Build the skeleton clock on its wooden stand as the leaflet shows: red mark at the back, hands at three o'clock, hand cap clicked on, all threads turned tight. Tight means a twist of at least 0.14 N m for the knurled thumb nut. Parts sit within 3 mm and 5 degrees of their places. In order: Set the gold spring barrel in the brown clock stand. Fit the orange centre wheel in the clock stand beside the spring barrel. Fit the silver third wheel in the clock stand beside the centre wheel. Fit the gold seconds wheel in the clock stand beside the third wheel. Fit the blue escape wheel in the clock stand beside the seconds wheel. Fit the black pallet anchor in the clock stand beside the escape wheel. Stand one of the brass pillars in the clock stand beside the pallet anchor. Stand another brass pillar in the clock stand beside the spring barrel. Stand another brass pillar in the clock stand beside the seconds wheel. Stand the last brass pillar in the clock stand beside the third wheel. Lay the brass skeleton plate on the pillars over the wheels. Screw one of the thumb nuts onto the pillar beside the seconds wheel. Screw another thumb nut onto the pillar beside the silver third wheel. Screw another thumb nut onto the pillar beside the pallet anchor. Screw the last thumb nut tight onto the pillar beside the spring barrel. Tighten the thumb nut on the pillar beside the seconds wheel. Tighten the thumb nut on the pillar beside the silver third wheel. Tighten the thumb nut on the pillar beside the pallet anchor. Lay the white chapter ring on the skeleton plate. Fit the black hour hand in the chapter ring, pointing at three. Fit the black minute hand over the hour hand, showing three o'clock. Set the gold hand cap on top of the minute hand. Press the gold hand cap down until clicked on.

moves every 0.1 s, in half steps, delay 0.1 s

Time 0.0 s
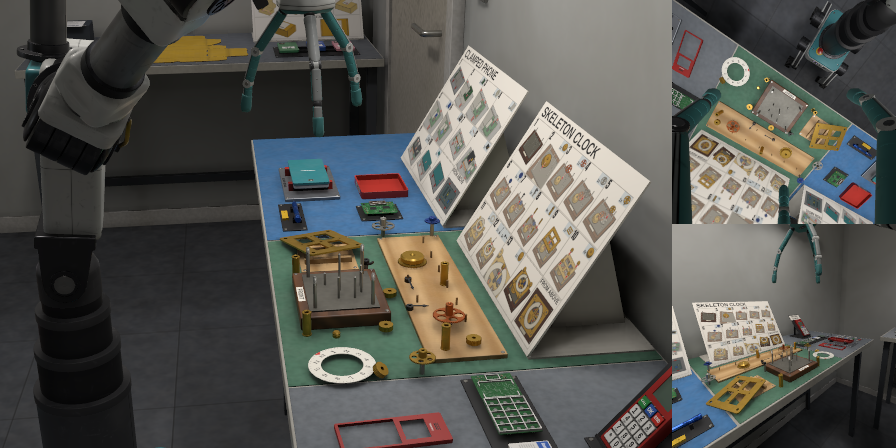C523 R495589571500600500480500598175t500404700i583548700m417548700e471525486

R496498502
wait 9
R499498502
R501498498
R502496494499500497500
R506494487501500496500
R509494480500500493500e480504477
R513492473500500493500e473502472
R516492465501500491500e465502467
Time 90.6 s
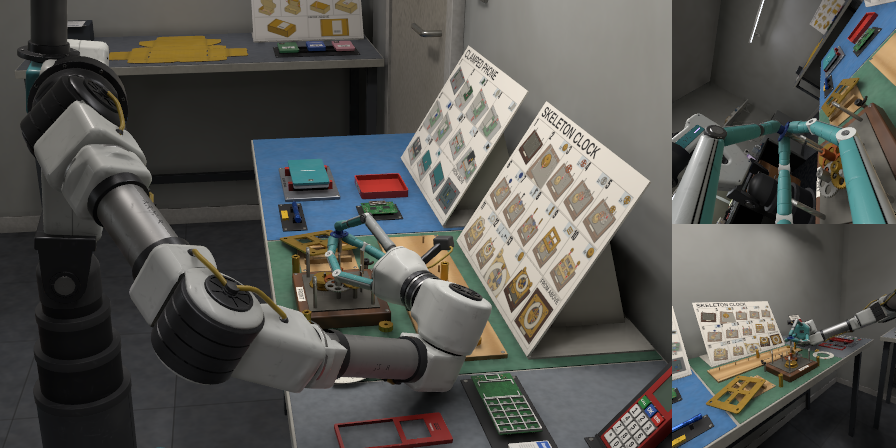C523 R507640575448496585499600503008t500488700i508506699m492506699e471619467

R499502502
R499504502
hold
R496504502
R496504502
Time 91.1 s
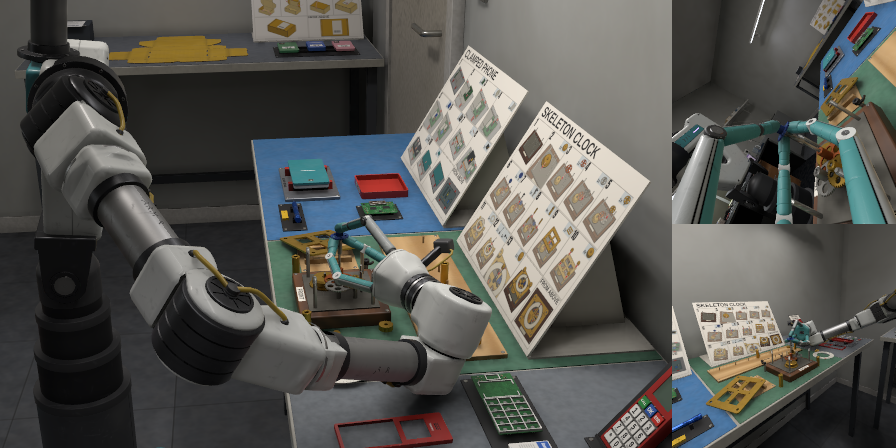C523 R507641575448496585499600504008t500488700i508505699m492505699e471619467

R497506501
R499496502
hold
Ri493494497m507495498
hold
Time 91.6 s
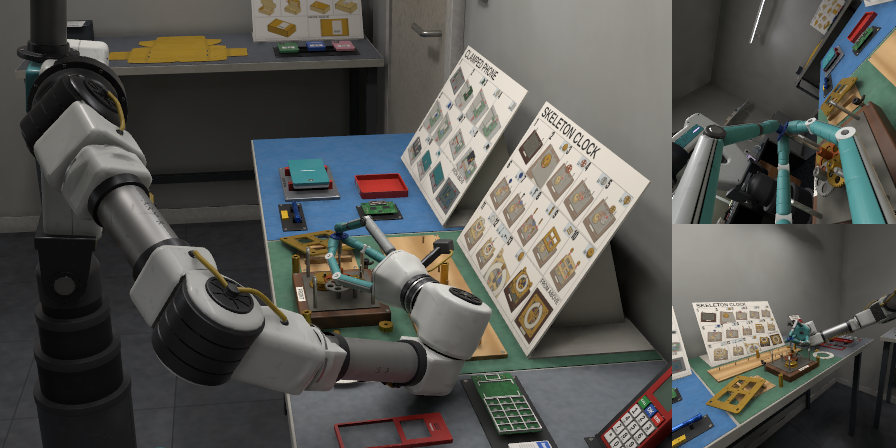C523 R507641576448496585498600503008t500487700i508504699m492504699e471620467

hold
Rm508493497
R497494501
R497486501
R497484501
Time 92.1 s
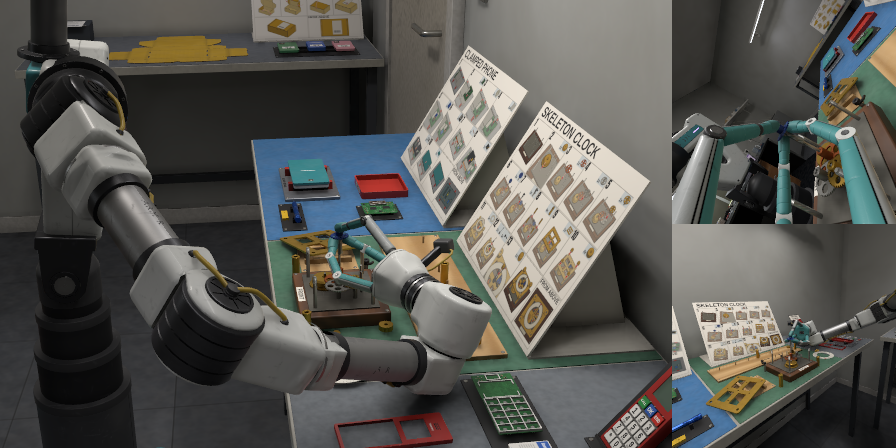C523 R507641575448496585499600503008t500487700i508505699m492505700e471619467

hold
hold
hold
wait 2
R495500504501500503500
R495502504
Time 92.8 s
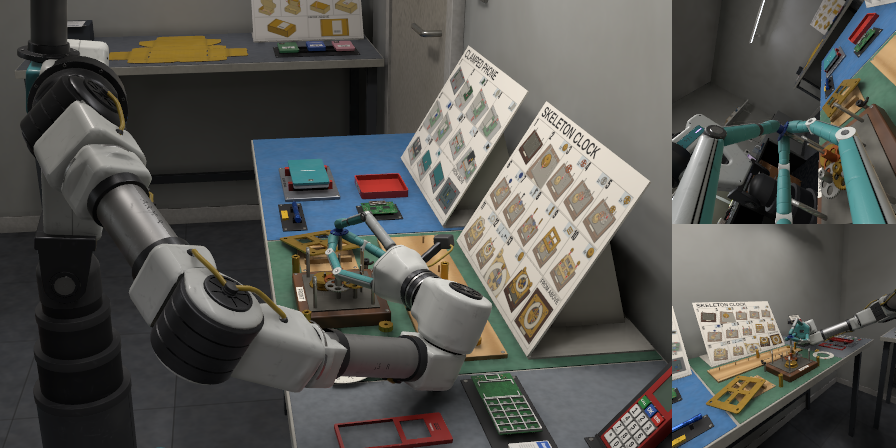C523 R507639575448496585498600503008t500487700i508505699m492505700e471619467

R495504504502498504500
R498506503
R498506503
R498504503500500500500
R496502502
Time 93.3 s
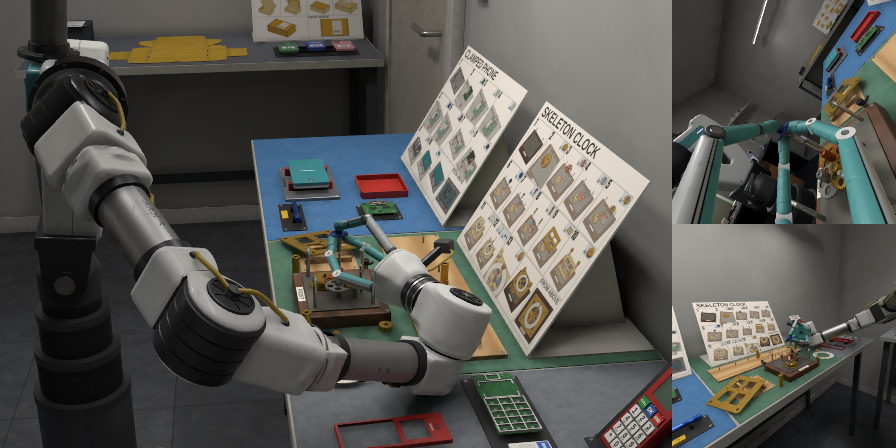C523 R507640576447494585497600505008t500487700i508505699m492505700e471620468

R496502502
R497502501
R497504501
hold
R497504501m507492496
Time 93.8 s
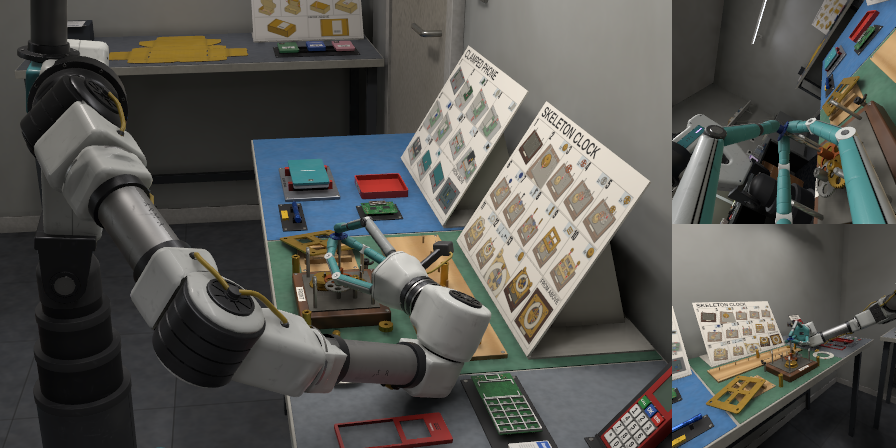C523 R507641576447495585497600504008t500487700i508504699m492505700e471621468

R499504502
R498506503
R498506503
R496506502
R497504501
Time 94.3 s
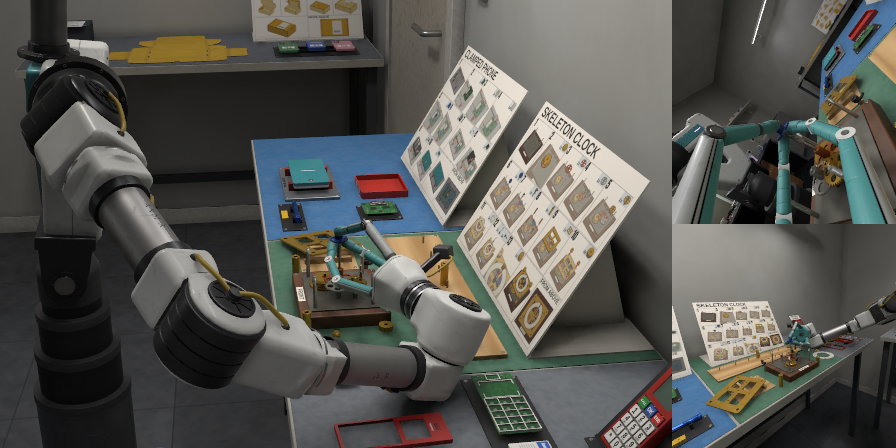C523 R507643576447495585497600504008t500487700i508504699m492505699e471621468

hold
hold
R496498499
R495498497
hold
hold
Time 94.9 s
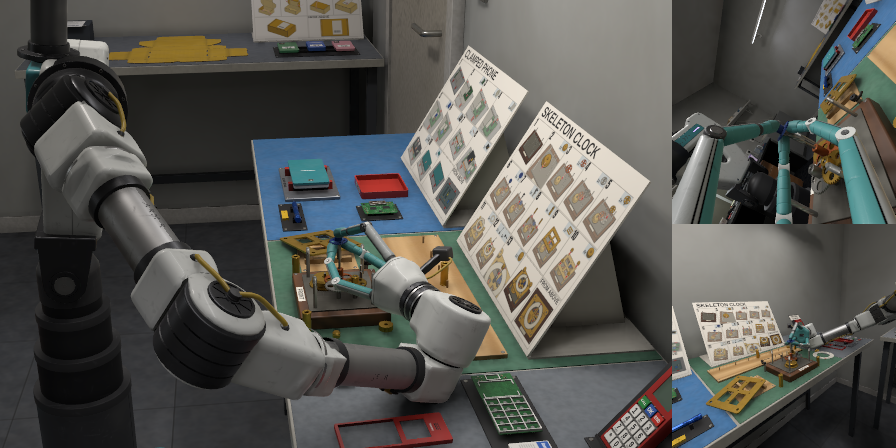C523 R506643575447495585497600504008t500487700i509504699m492505699e471621468

hold
hold
hold
R501498506
R503498509
hold
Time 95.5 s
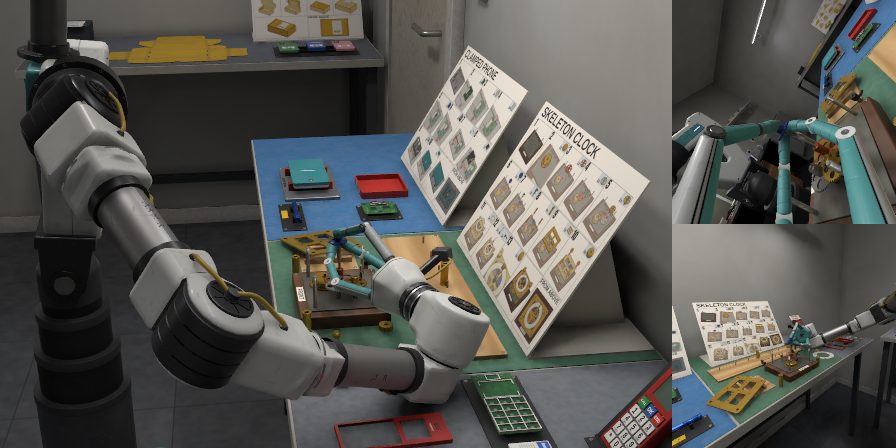C523 R507643576447495585497600504008t500487700i509504700m492505699e471621468

hold
R501498506
hold
hold
R497498501
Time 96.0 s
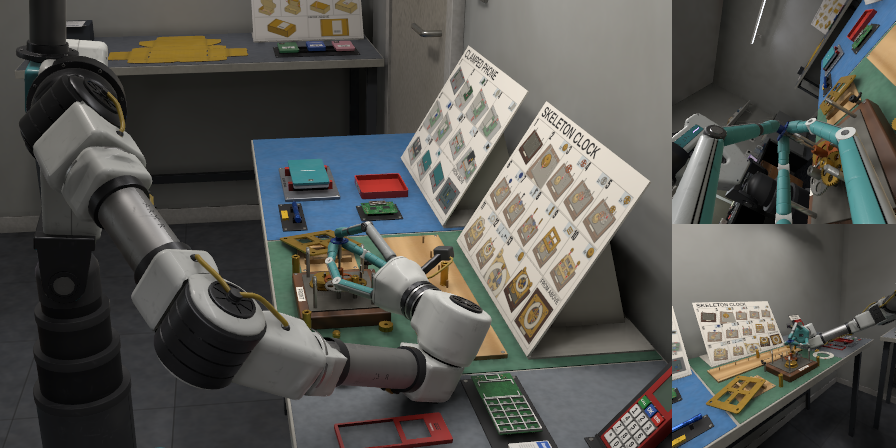C523 R507643576447495585497600504008t500487700i508505699m492504699e471622469

R496498499
hold
R496498499
hold
hold
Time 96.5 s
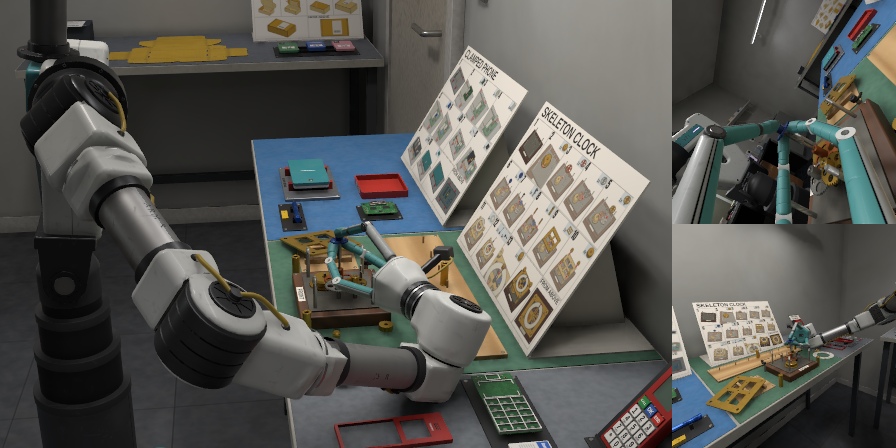C523 R507643576447495585497600504008t500487700i508505699m492504699e471622468

hold
R497500501
R497504501
R497508501
R497512501
R497516501
R497518501
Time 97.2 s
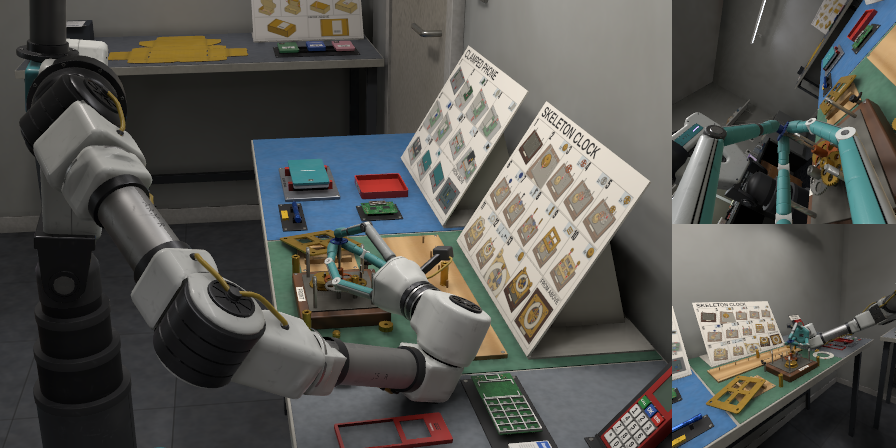C523 R507644576447495585498600505008t500487700i508505699m492504699e471622469

R498522499i494494497m506493497
R497524498
R497526498
R497526498
hold
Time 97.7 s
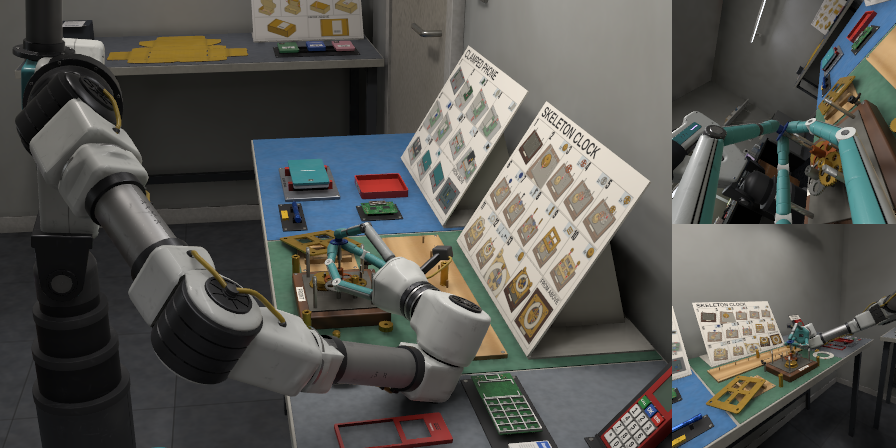C523 R507644576448495585499600505008t500487700i508504699m491504699e472623470

Ri495493498
hold
hold
Rt500506498i498497499m503497499
Rt500501500i500500499m500500501
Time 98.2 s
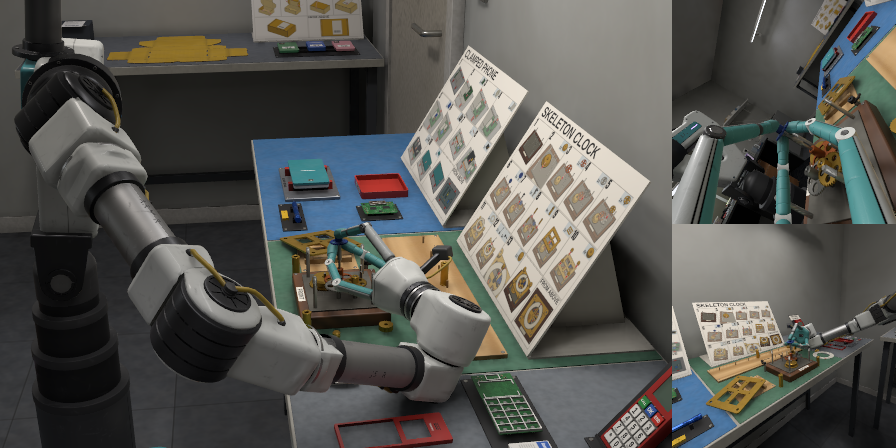C523 R507644576447496585500600505008t500487700i508504699m491504699e472623470

Rt500499500i501501500m499500500
Rt500499500i502501500m499501500
Rt500498499i502501500m498501499
Rt500498500i503501500m497501500
Rt500498500m498501500
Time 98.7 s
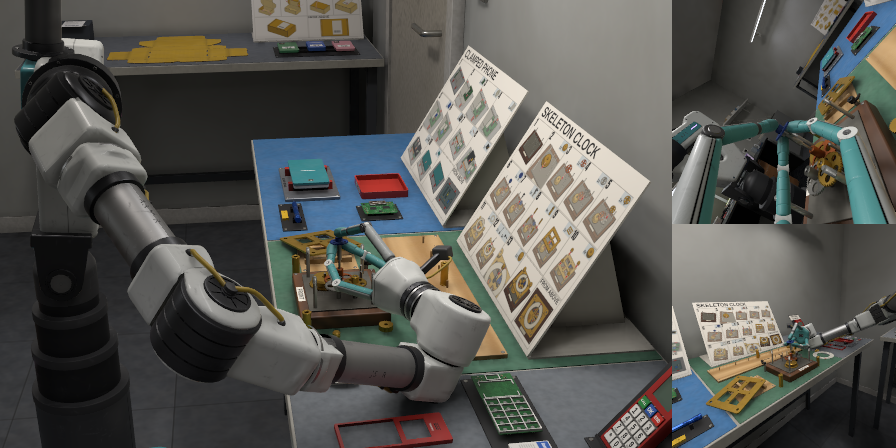C523 R507644576448496585500600505013t500484700i510506699m489505699e472623470

Rt500499500
R498524492
R504526483
R511524473
R520524463
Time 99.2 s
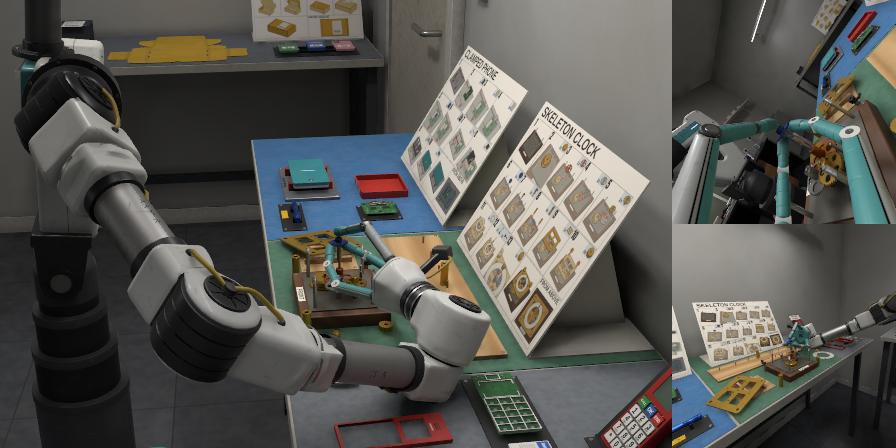C523 R507644576447495585500600505017t500483700i512507699m488506700e472623470

R526516457
R529502457
R512508489502500501500 B500500500
hold
hold
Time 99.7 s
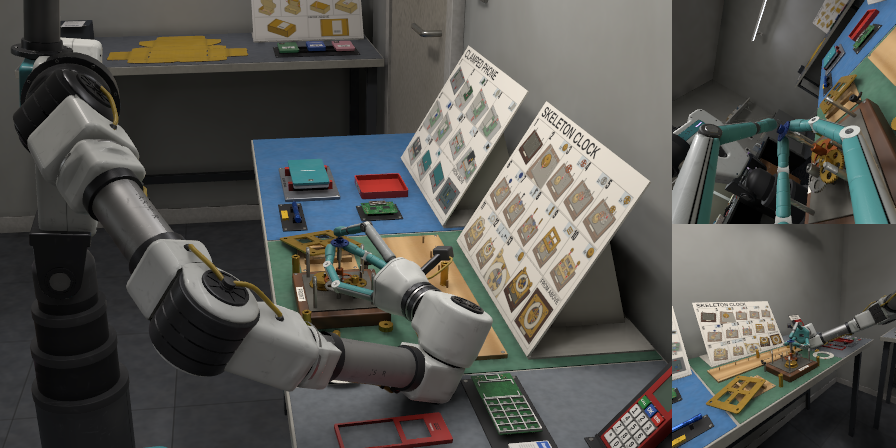C523 R507644575447495584499600506017t500483700i512507699m488506700e472623470

hold
hold
R507500497500500500500 B500500500
R506492499
R506486499
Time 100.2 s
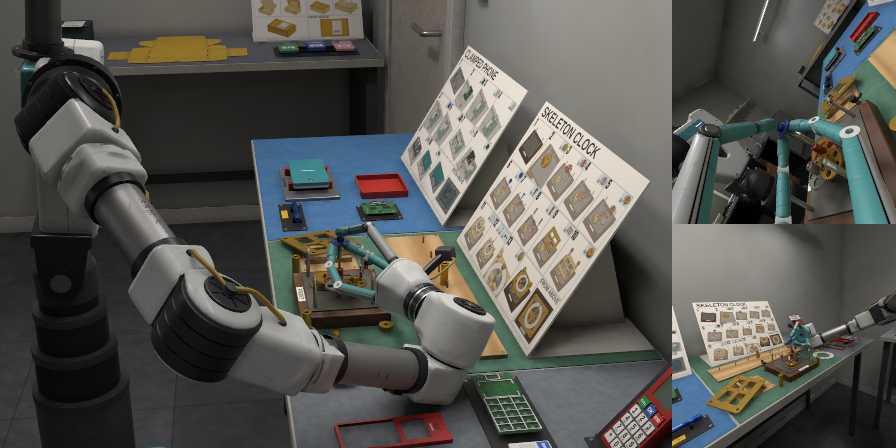C523 R508643574446495584500600506017t500483700i512507699m488506700e472623469

R503482499
R498482503500500500500
hold
hold
hold
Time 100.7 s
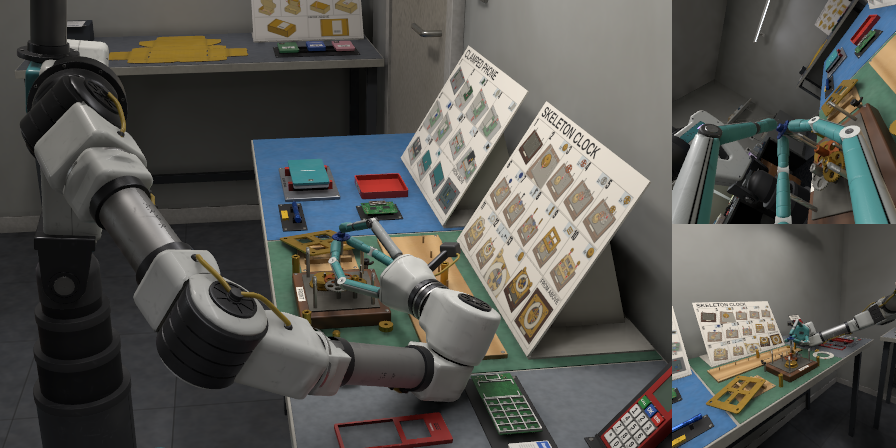C523 R509641574446494584499600506017t500483700i512507699m488506700e472621469

R496498502t500501500i501501500m499501500
hold
Rt500502500
R498498503496500499500
R502488511475500498500
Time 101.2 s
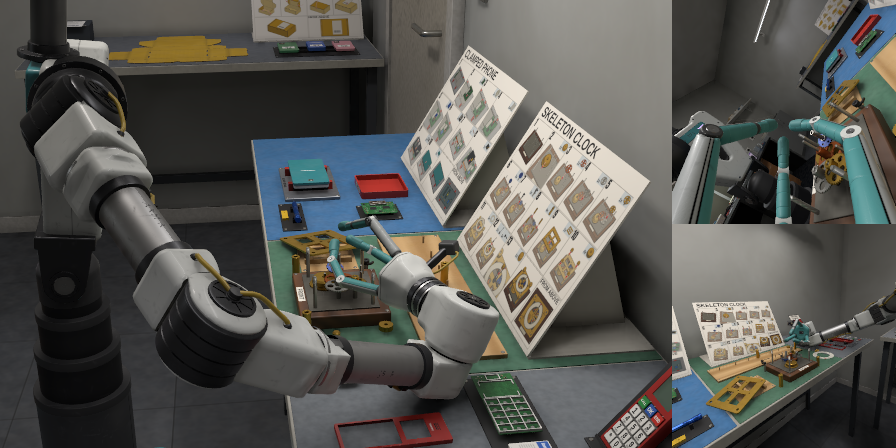C523 R508641574447494584499600506017t500484700i513507699m487507700e471621469

R505478521451502494500
R507468529431504492500
R508464534420508490500t500500499
R509464537417510490500
R510464538417514488500
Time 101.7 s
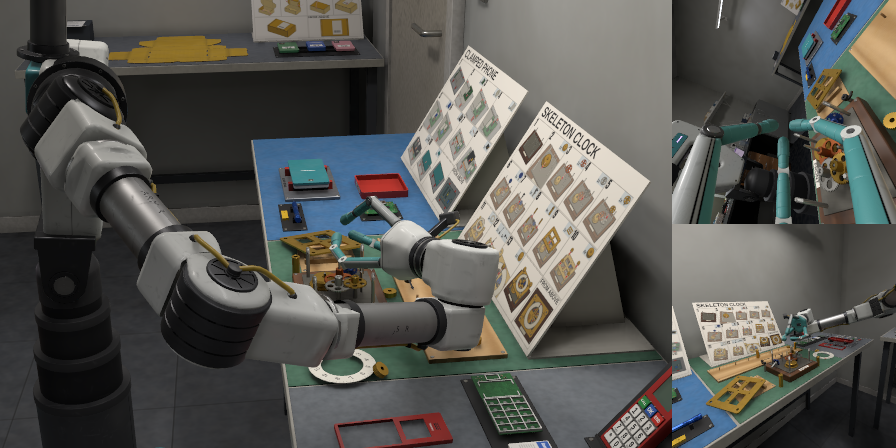C523 R510638578448526581503596471017t500485700i513507699m487507700e475610467

R509464540418518486500
R509464540419522484500e556424531
R508464542420526483500e563422542
R505466542421528481500e568416553
R504468544422530479500
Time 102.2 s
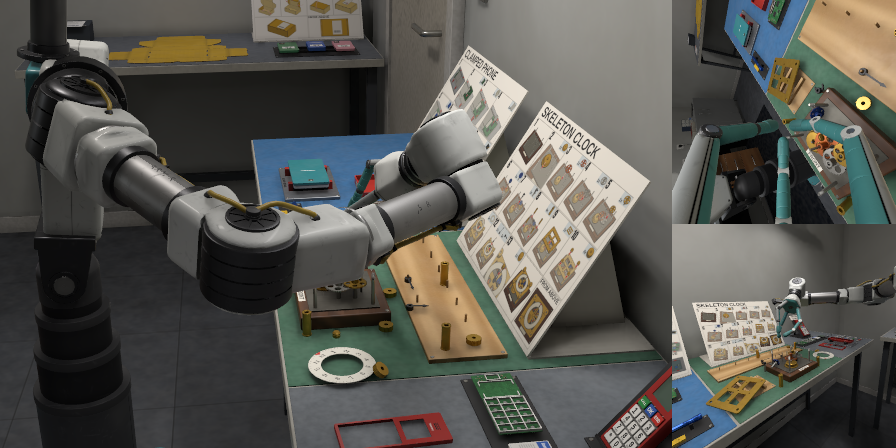C523 R512635584461570560504567426017t500485699i513507699m487507700e486595473

R506468545425532476500
R506470545427534473500
R506470545427536468500
R503472545430538465500
R503474545434538465500
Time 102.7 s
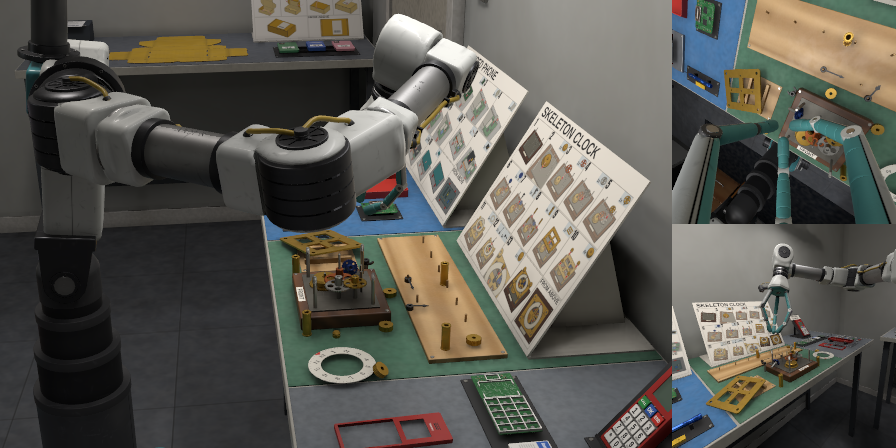C523 R515631590484596524493523403017t500485699i513507699m487507700e502577493

R502480533453528473500
hold
R498494506488508492500
hold
hold
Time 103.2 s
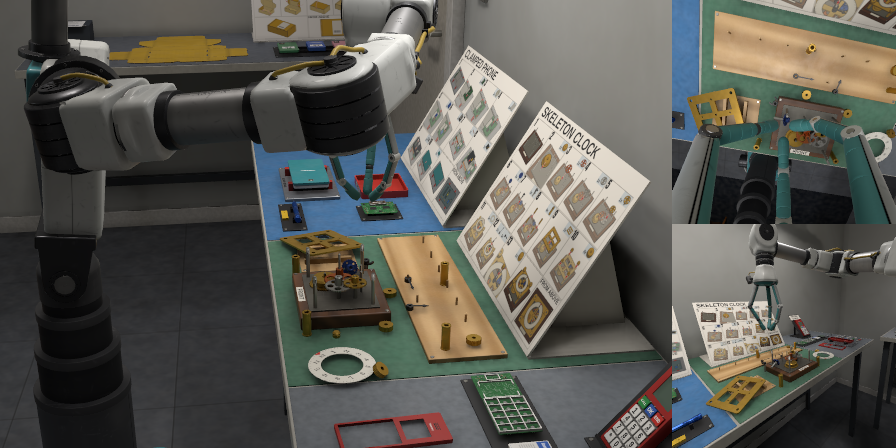C523 R517629593500600500480500402017t500485699i513507699m487507700e507568506

hold
R493508503497528498500t500497500i503502500m497502500e499490504
R489516505493556496500t500491500i508505500m493505500e503490514
R487524506490580493500t500487500i511506500m489507500e505490521
R486526507489590491500i509505500e507490526
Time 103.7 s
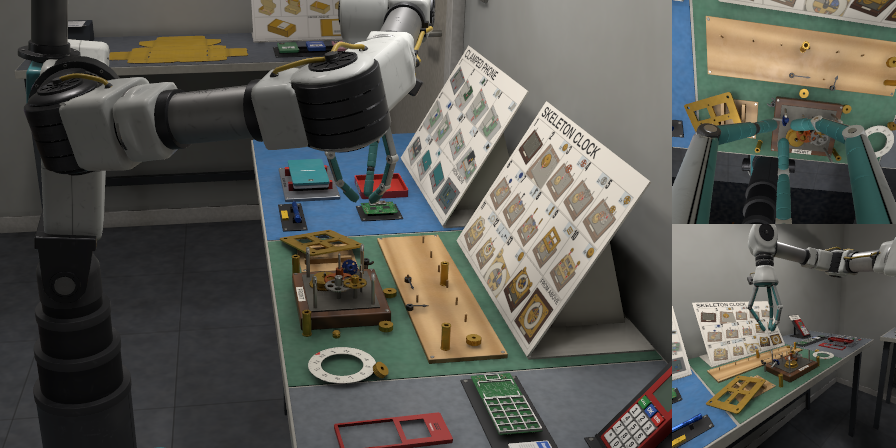C523 R516630593501600498464498407029t500479699i518511699m482510700e507567508

R486528507489592488500
R487528506490594486500
R487528506490594486500
R487530506491594484500
R487530506492594483500
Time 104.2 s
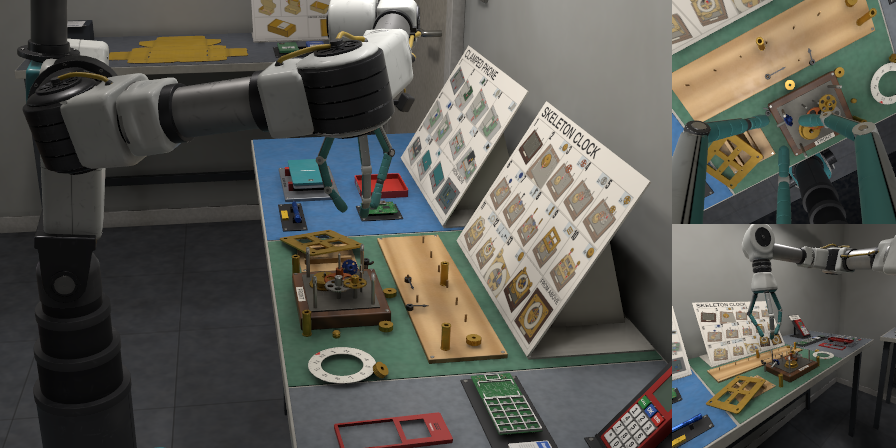C523 R515636593505599489417498445044t500471699i525514699m475514700e509565514

R485530504492594480500
R485528504493594478500e506490531
R485528504494594477500
R487528506495594475500
R487528506496592473500
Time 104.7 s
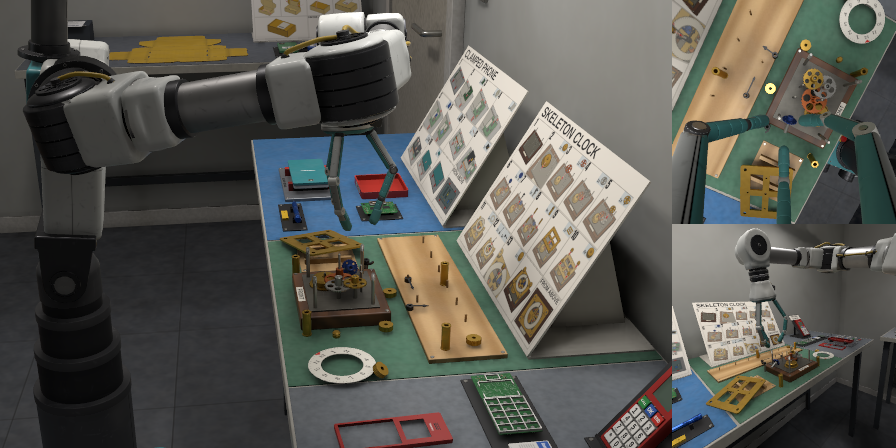C523 R512642593508598480401509504044t500471699i525514699m475514700e510563521

R487528506496592471500
R487530506497592469500
R484530506498592467500
R484530506498590467500
R485528504499590466500
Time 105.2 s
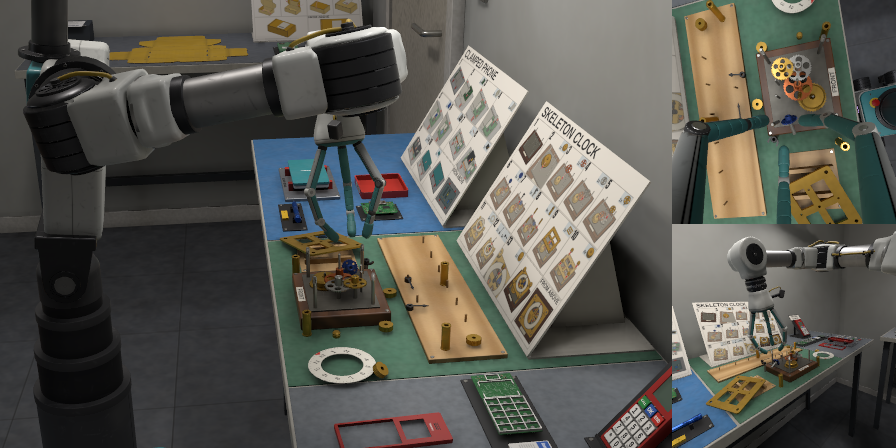C523 R510648594512595471424528559044t500471699i525514699m475514700e511563529

R487526506499586466500
R491520503501564474500
hold
hold
hold
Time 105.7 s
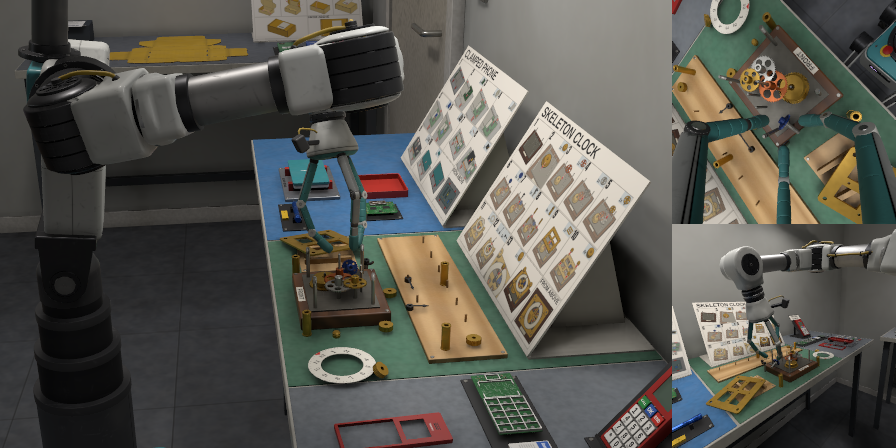C523 R509652594514593465463538585044t500471699i525514699m475514700e512564534

hold
hold
R498506499t500502500i498499500m503498500
R499514494500498500500t500508500i496498500m505497500
R501520491t500509500
R501522491t500504500i496498500m505497500
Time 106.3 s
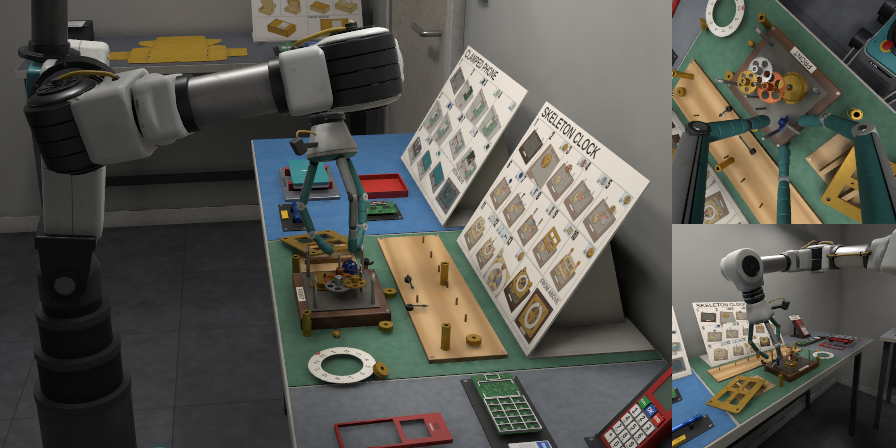C523 R509653593514593465464538585036t500476699i522513699m479512700e512565533

R501522491t500503500i496498500m504498500e500506493
R501524491i496498500e500506493
R501524491m503498499e500506493
R501522491t500506498i493495497m509495497e501512491
R501516496t500500501i499499500m501500500e502512494
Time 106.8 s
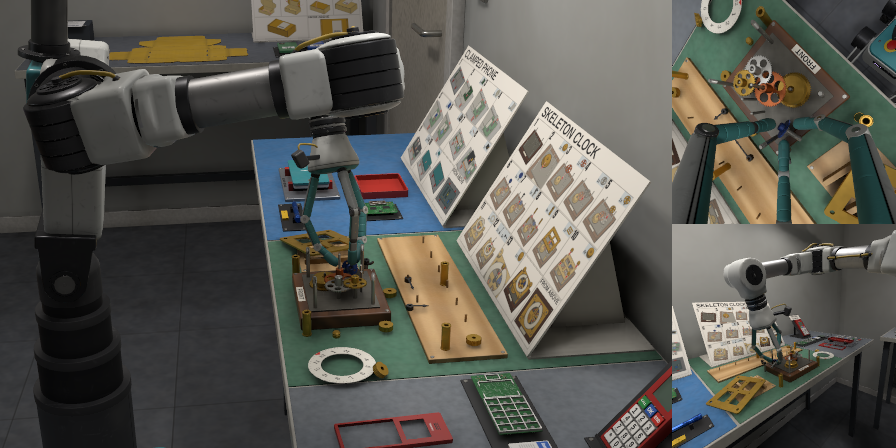C523 R510658591515593465464538585025t500481699i517510699m484509699e512567532

Rt500499501m498501501e502510494
hold
Rt500499500
Rm499501500
hold
hold
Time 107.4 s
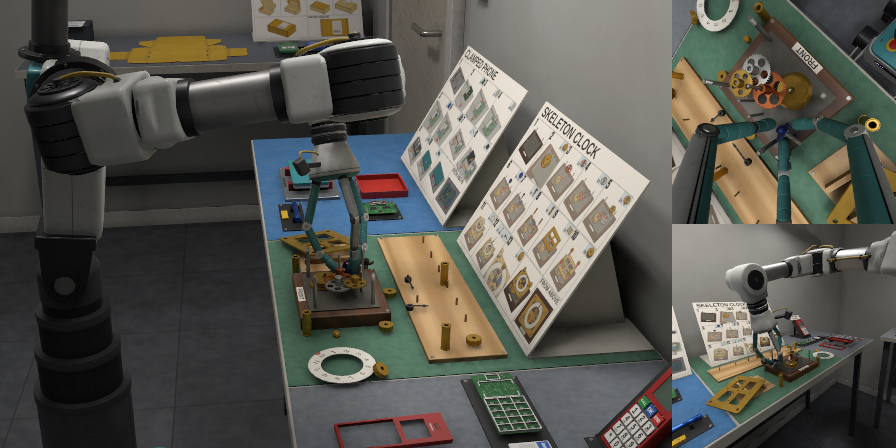C523 R510660591515593465464538585025t500481700i516509699m484510699e513568532

hold
R500498500
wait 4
R496498502499498497500t500505500i496498500m504497500
hold
Rt500505500m504497500
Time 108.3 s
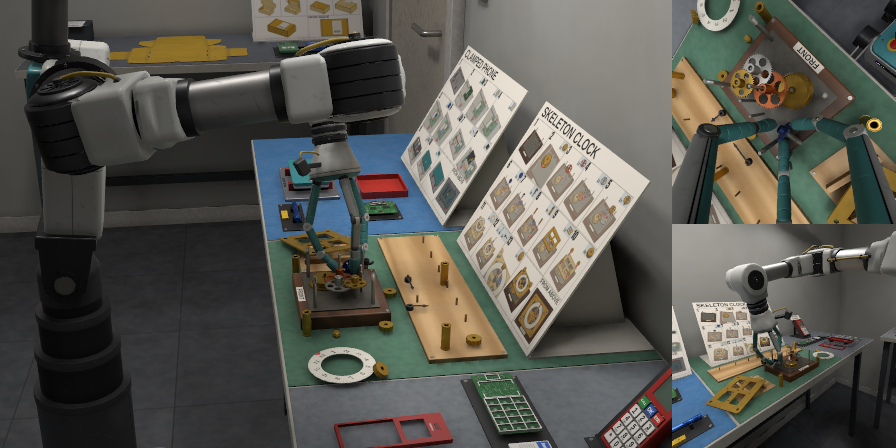C523 R510660591516592465463538585018t500485700i513508699m487508699e513567532

Rt500505500i496498500m504498500
Rt500505500m504498500
Rt500501500i501500500m505498500
Rt500504498i497497498m504497498
Rt500508496i492494496m508494496
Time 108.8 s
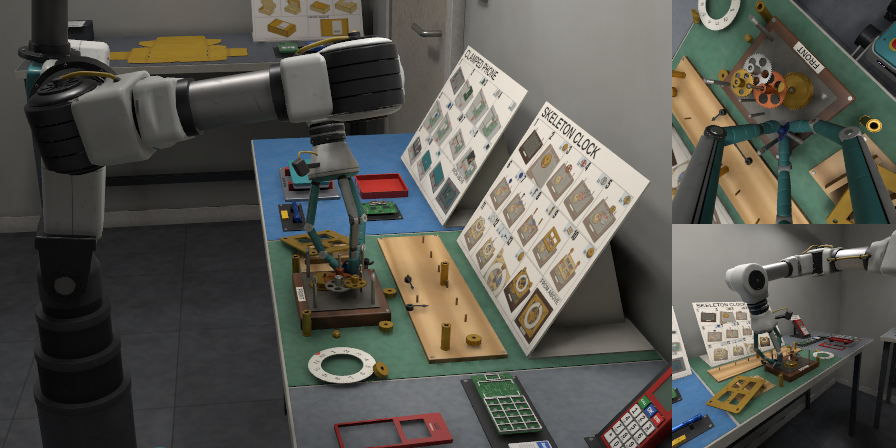C523 R510660591516592465463538585012t500487700i511507699m491506700e513567532

Ri492495497m506494496
Rt500508497i494496498
Rt500505499i498497500m503495499
hold
hold
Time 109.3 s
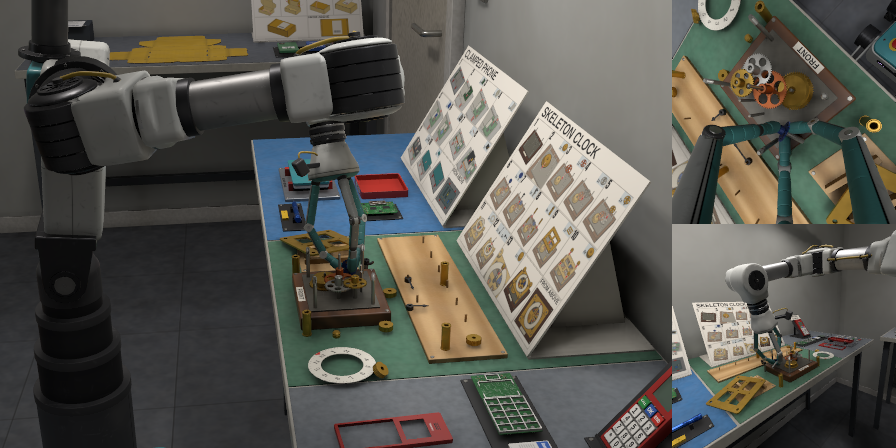C523 R510660591516592465463538585010t500488699i509506699m491506699e513567532

Rt500506498m503494498
R499496502
R497486505
R493472510
R492458516
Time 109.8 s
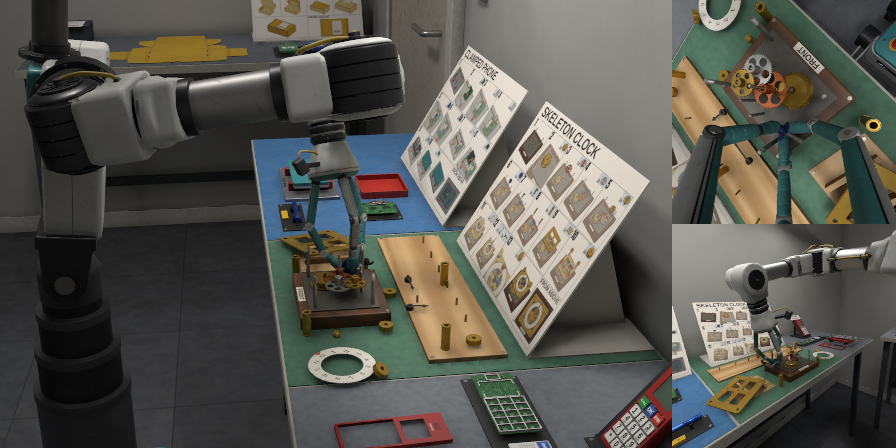C523 R510659591516592465463538585010t500488699i509506699m491505699e512567532

R491448518
R492442516
R492438512i499496499
R493438510e488454504
R494444508e484442502
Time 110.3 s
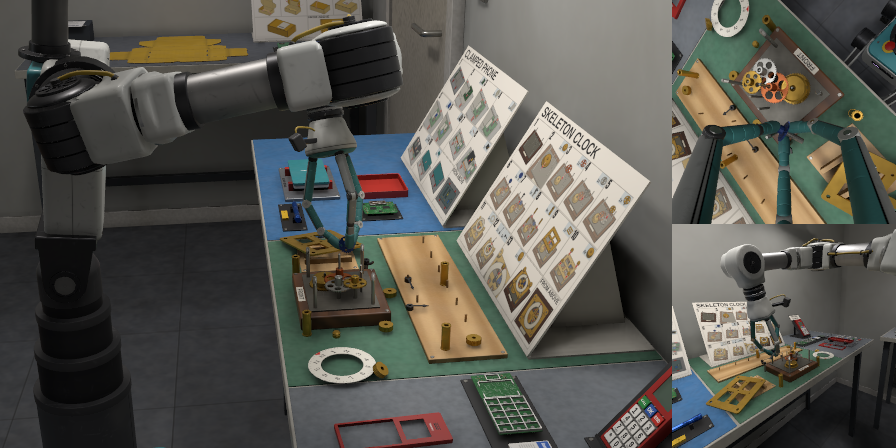C523 R509648593516592465463538585010t500488699i509506699m491505699e511561534

R497458505e486450503
hold
hold
hold
hold
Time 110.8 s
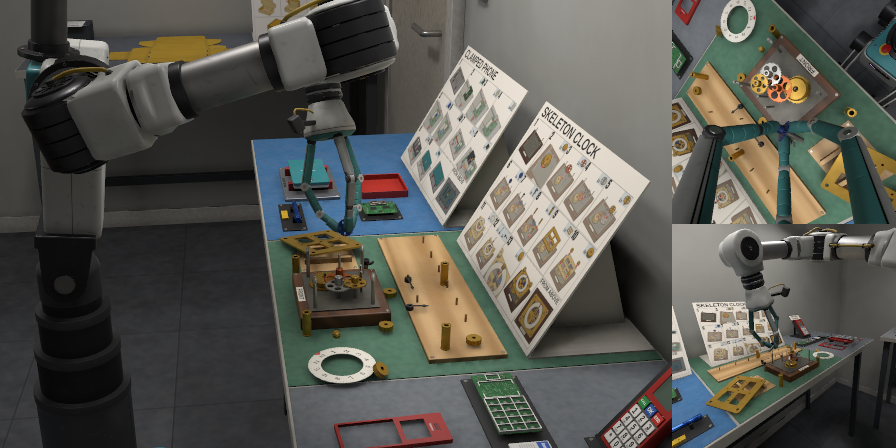C523 R509643594516592465463538585010t500488699i509506699m491505699e509554534

R498484496503490507500
R498472489508478513500
R498470484516462523500
R499476480522448529500
R499484480527436532500
R501486481530432530500
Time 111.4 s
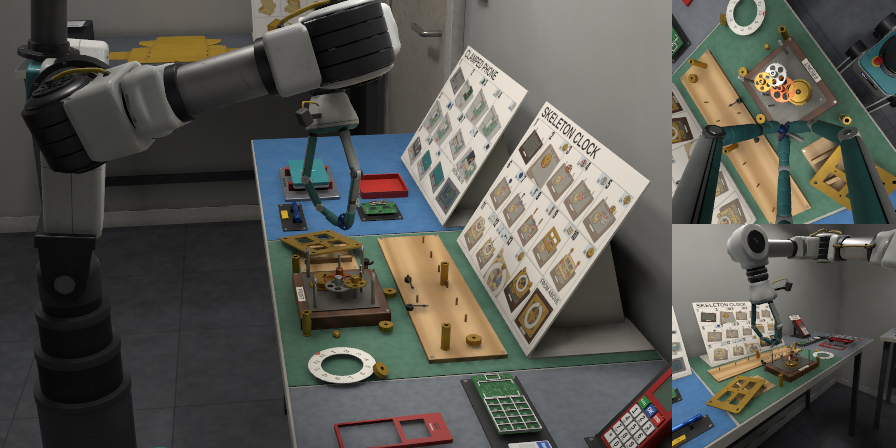C523 R508640592511596475443526578010t500488699i509506699m491505699e508557520

R502488479533428527500i500496499m502495498
R502490479535428523500i499496499m503495498
R502492479537426520500t500507498i498495499m503494498
R500492478538426518500t500506499i499496499m502495499
R500494478542426513500t500506498m503494498
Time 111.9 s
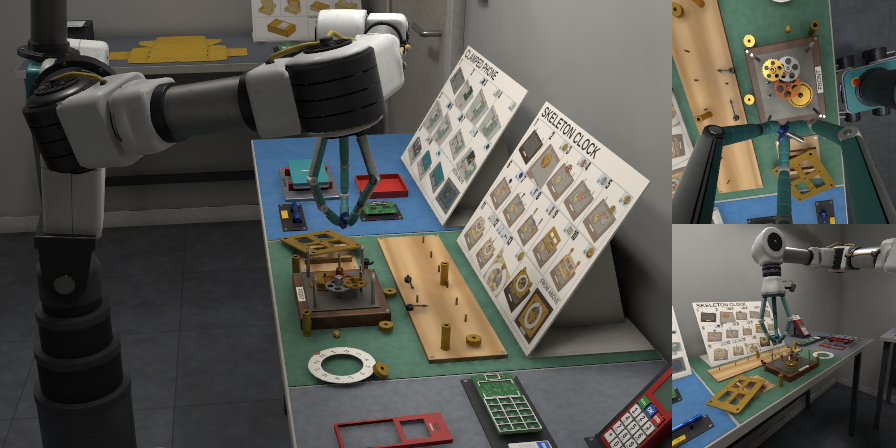C523 R508638590499600500410499544009t500488699i509506699m491505699e503567499

R500494478542428509500t500506498m502495499
R500496478544428506500e450556409
R500496478547428502500
R502498479547430498500
R502498479549432495500
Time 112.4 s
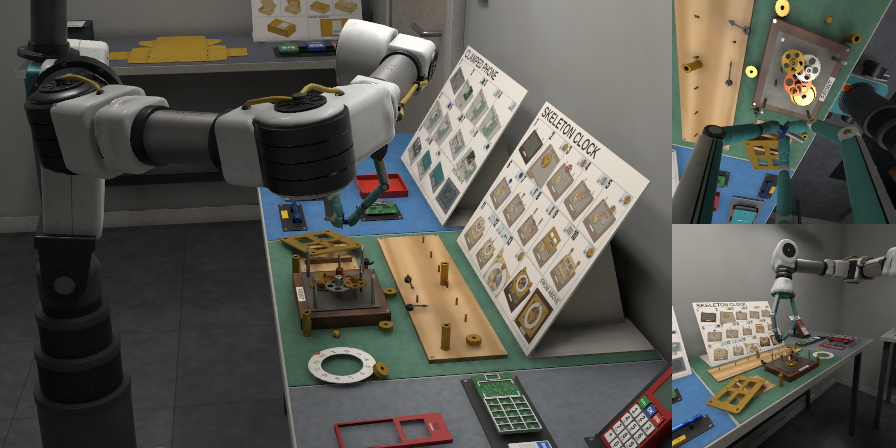C523 R508638587486596526401487495010t500487700i509505699m491505699e494578482

R502500479552432491500
R502500479554434488500
R500502478554436484500
R500502478556438482500
R499502480558442479500
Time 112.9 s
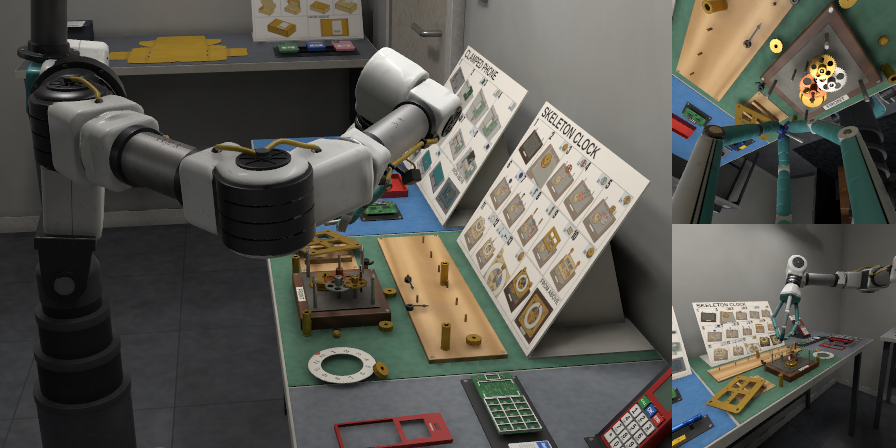C523 R508637584475584549413503451010t500487700i509505699m491505699e484588470

R501502481560444475500
R501504481561448471500
R502504479562450469500
R499504480563452467500
R501504481564456466500e461528476
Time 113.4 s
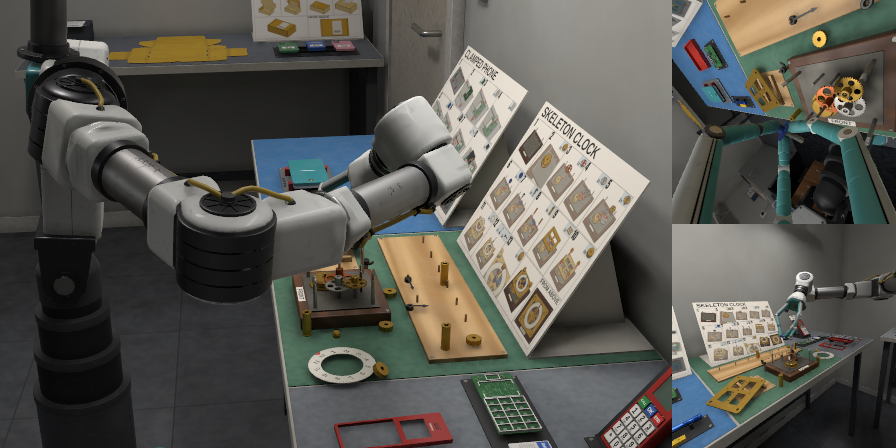C523 R507637582466565568439540432010t500487700i509505699m491505699e475596463

R500506483566460463500
R500506483566462460500
R500508483567466458500
R500508483568470456500
R500508483569474455500
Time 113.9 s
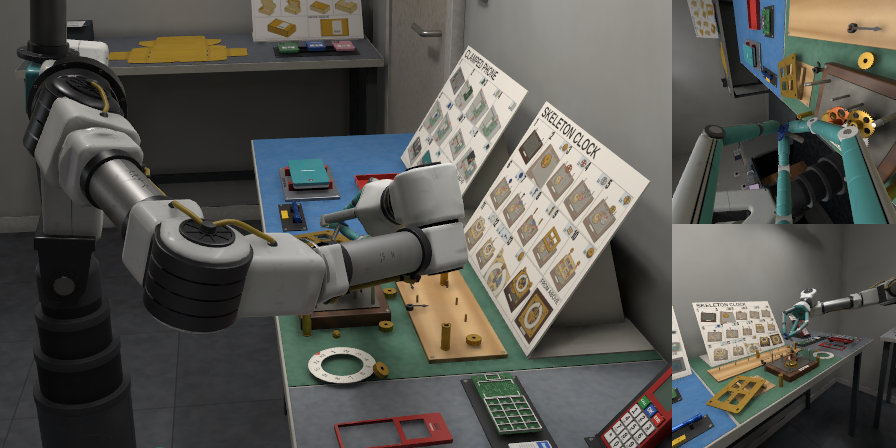C523 R507637579460542581471578445010t500487700i509505699m491505699e469602460

R497510483569478455500
R498514484565484457500
R497516486557488461500
R497512491541492472500
hold
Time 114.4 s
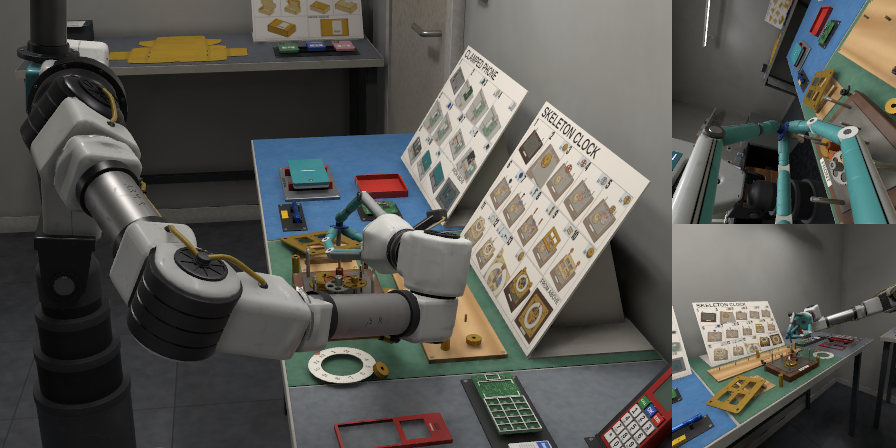C523 R507638576457517589501598482010t500488700i509505699m491505699e466610460

hold
hold
hold
hold
R499500502
R499504502502500501500i500497499
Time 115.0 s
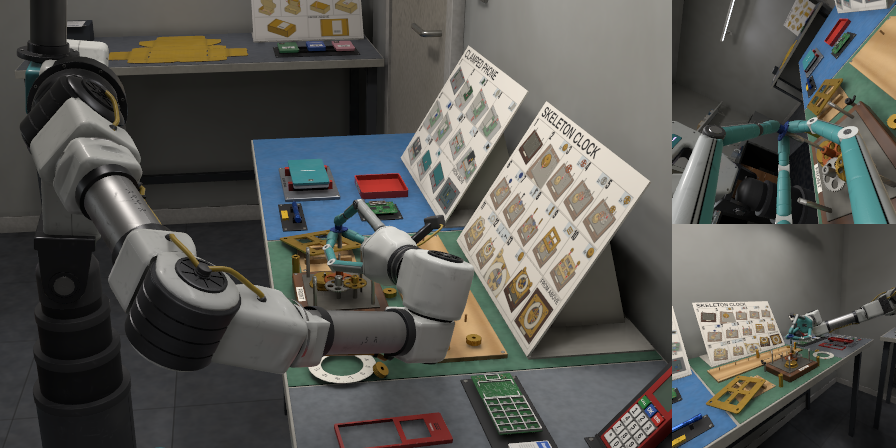C523 R507638575456513589506599489010t500488700i509505699m491505699e466611461

R499506502503500502500
R499508502
R497508501
R497506501
R497506501
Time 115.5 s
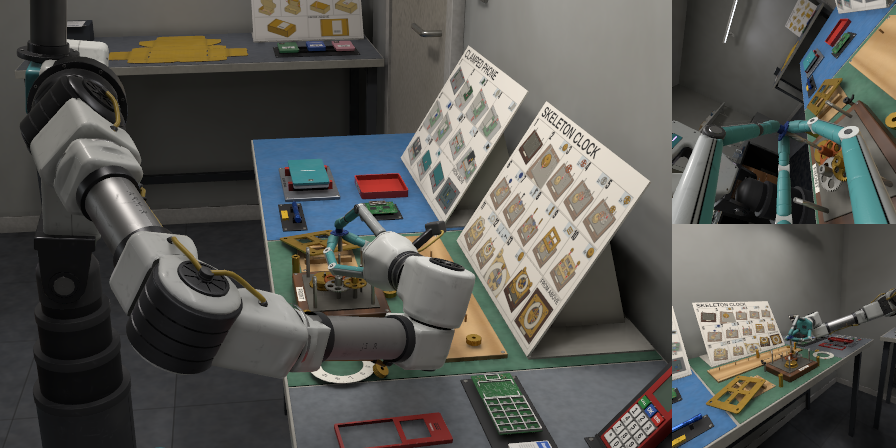C523 R507640575456511589505599490010t500488700i510506698m491505699e466612461

R499504502
R499504502
hold
R496502502
R496504502
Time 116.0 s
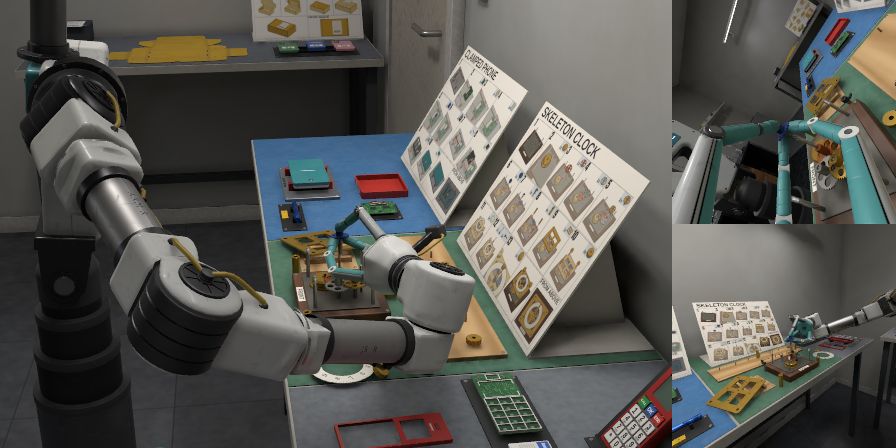C523 R507641575456511589505599490010t500487700i510505698m491505699e466613461

R496506502
R499508502
R499496502t500509497i498497500m503495498
Ri498498500m503496498
Ri499499500
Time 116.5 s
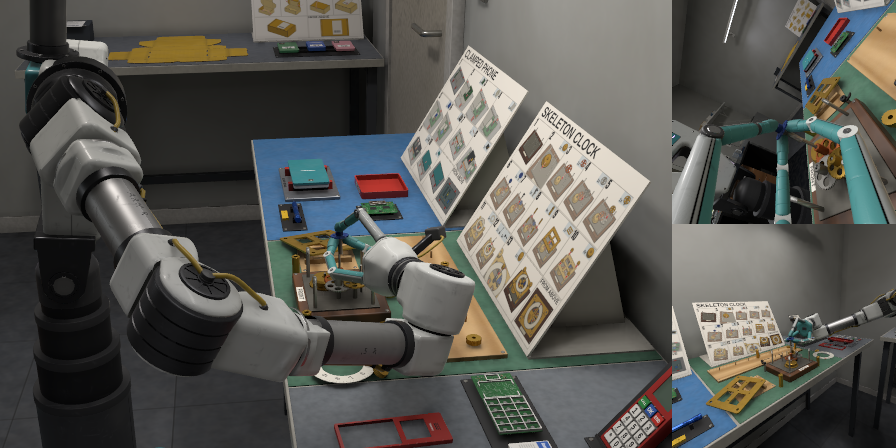C523 R507641575456511589505599491010t500486700i509504699m491503699e466613461

Rt500510497i499498499
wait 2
Rt500507498i500498500m502496499
R499494502
hold
R498494499m502496499
